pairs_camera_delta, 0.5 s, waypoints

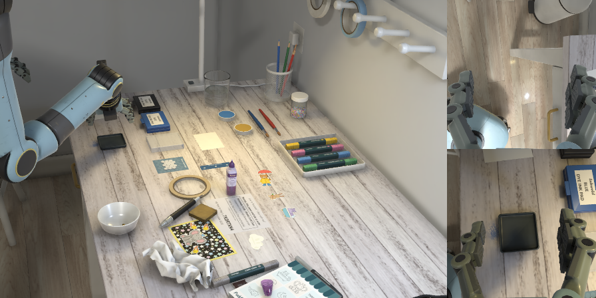R -299 -80 1703, -11 32 94, 97 -19 18, 85. L -613 -182 1831, 18 58 80, 94 -33 3, 104. Camera 1613, 3 -87 -50

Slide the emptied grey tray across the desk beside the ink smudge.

R: position x=+3 y=-29 z=-13 rotation rx=-0.3 ry=+0.1 rz=+0.0 | L: position x=+0 y=+0 z=+0 rotation rx=-0.1 ry=+0.0 rz=+0.0
